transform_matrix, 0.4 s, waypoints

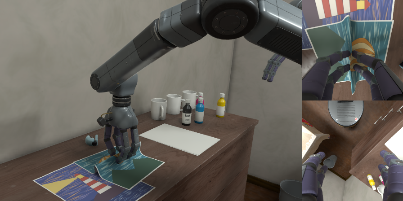R 527 95 275, 0 0 -100, 0 100 0, 151, tips 22 -87 176, 22 87 176, -22 87 176, -22 -87 176. L 323 768 31, 0 0 -100, 75 66 0, 1, tips 22 5 176, 22 -15 176, -22 -13 176, -22 12 176. Camera -553 767 466, 96 -10 -26, -9 -99 5
right matrix: -1.000 0.002 0.001 0.527 0.002 1.000 0.000 0.095 -0.001 0.000 -1.000 0.275; gripper: 0.151; thumb: 0.022 -0.087 0.176; index: 0.022 0.087 0.176; middle: -0.022 0.087 0.176; ring: -0.022 -0.087 0.176
left matrix: -0.661 0.751 0.003 0.323 0.751 0.661 0.002 0.768 0.000 0.004 -1.000 0.031; gripper: 0.001; thumb: 0.022 0.005 0.176; index: 0.022 -0.015 0.176; middle: -0.022 -0.013 0.176; ring: -0.022 0.012 0.176

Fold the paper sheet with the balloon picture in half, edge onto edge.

left matrix: -0.661 0.751 0.003 0.326 0.751 0.661 0.001 0.770 -0.001 0.003 -1.000 0.048; gripper: 0.000; thumb: 0.022 0.002 0.176; index: 0.022 -0.007 0.176; middle: -0.022 -0.005 0.176; ring: -0.022 0.004 0.176
